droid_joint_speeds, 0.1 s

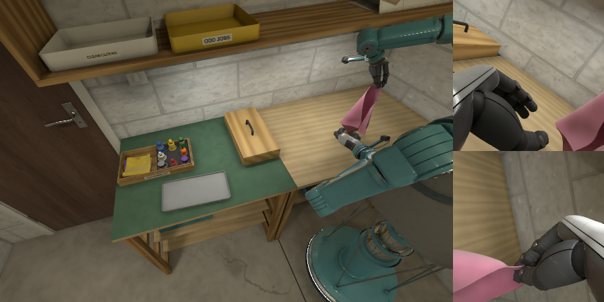R joints 115 -6 -121 59 105 -115 110, 481 -103 1112, -44 -18 -88, 38 -92 0, 0, tips 16 42 125, 22 51 126, 4 46 124. L joints 19 25 -73 114 127 70 -20, 415 13 928, 67 -67 -31, -71 -71 0, 30, tips 15 -24 124, 21 -69 126, 4 -70 125. Torso joints 361. Base. Camera -118 705 1609, 65 -13 -75, -26 -96 -6

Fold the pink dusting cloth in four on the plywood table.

[-0.02, -0.03, 0.00, -0.11, 0.01, -0.04, -0.03, 1.00, 0.000, 0.000, 0.000, 0.000, 0.000, 0.000, 0.000, 0.000, 0.000, -0.03, -0.06, -0.02, -0.05, -0.05, 0.04, 0.02, 0.69, 0.000, 0.000, 0.000, 0.000, 0.000, 0.000, 0.000, 0.000, 0.000, 0.000, 0.000, 0.000, 0.00]
